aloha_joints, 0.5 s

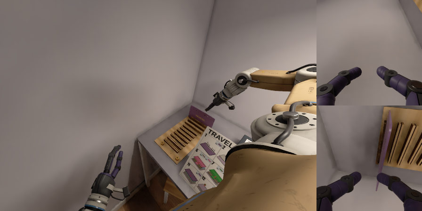R joints 61 98 -82 84 -42 3 -14, 318 -695 170, 43 -13 -89, -2 99 -16, 24, tips 0 -21 146, 0 20 146. L joints 31 15 -94 102 41 -17 26, 370 -102 230, 66 -75 0, 0 0 -100, 24, tips 0 20 146, 0 -20 147. Torso joints 700. Base. Head -40 39. Camera 78 -59 670, 59 -50 -63, -65 -76 0
[0.541, 0.265, -1.647, 1.778, 0.714, -0.292, 0.446, 0.19, 0.000, 0.020, 0.146, 0.000, -0.020, 0.147, 1.066, 1.704, -1.439, 1.461, -0.742, 0.056, -0.237, 0.19, 0.000, -0.021, 0.146, 0.000, 0.020, 0.146, 0.700, 0.000, 0.000, 0.000, -0.701, 0.681]

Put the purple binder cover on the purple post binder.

[0.540, 0.265, -1.648, 1.780, 0.715, -0.292, 0.443, 0.19, 0.000, 0.020, 0.146, 0.000, -0.020, 0.147, 1.074, 1.630, -1.413, 1.358, -0.796, 0.191, -0.187, 0.19, 0.000, -0.021, 0.146, 0.000, 0.020, 0.146, 0.700, 0.000, 0.000, 0.000, -0.699, 0.681]
